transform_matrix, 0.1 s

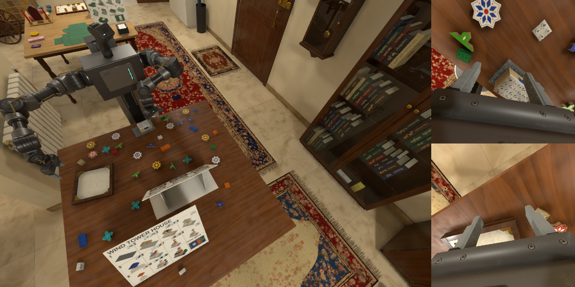R 523 -598 89, 0 0 -100, -94 35 0, 80. L 435 55 94, 0 0 -100, 49 -87 0, 81. Base. Camera 1423 -102 1156, -44 34 -83, 56 83 5
right matrix: -0.348 -0.937 0.000 0.523 -0.937 0.348 0.000 -0.598 0.000 0.000 -1.000 0.089; gripper: 0.080
left matrix: 0.871 0.490 -0.003 0.435 0.490 -0.871 0.004 0.055 -0.001 -0.005 -1.000 0.094; gripper: 0.081
base: 0.000 0.000 0.000

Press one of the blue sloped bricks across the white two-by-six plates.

right matrix: -0.349 -0.937 0.000 0.522 -0.937 0.349 0.000 -0.598 0.000 0.000 -1.000 0.089
left matrix: 0.690 0.724 -0.004 0.469 0.724 -0.690 0.004 0.104 0.000 -0.006 -1.000 0.085
